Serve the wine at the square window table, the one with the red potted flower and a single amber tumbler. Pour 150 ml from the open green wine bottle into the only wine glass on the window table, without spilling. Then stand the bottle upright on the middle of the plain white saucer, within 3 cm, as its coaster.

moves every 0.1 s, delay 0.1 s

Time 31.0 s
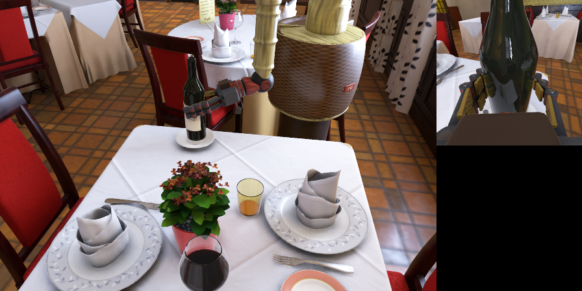C535 R477643508405526481480500598069e551521530

R500500501500500500500e495504496
R500502502e496506496
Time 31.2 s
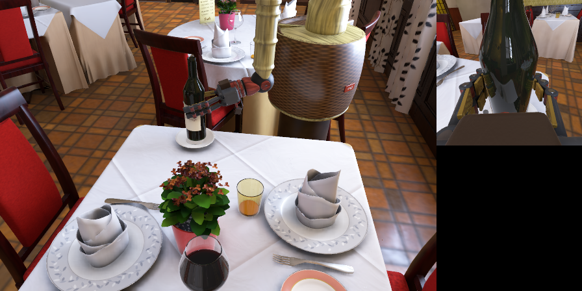C535 R478643508405526481480500598069e551521530

R500503502
R501503501
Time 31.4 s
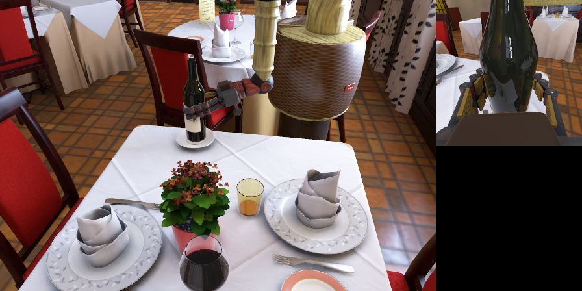C535 R477644508405526481480500598069e550522529

R501503501
R501503502
